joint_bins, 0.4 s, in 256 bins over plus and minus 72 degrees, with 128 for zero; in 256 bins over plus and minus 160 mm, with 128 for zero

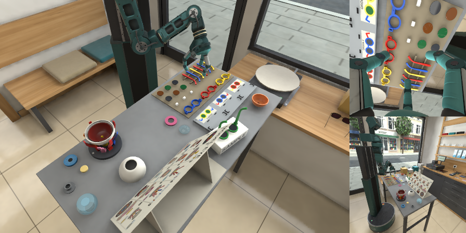R joints -96 3 118 -39 -102 -129, 115 319 146, 3 -4 -100, -87 -49 0, 88, tips 0 -53 152, 45 26 152, -46 26 152. Torso joints 826. Base. Camera 957 129 759, -65 6 -75, 9 100 1

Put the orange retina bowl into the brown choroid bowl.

128 128 128 128 128 128 154 128 128 128 128 128 128 128 128 128 128 175 134 154
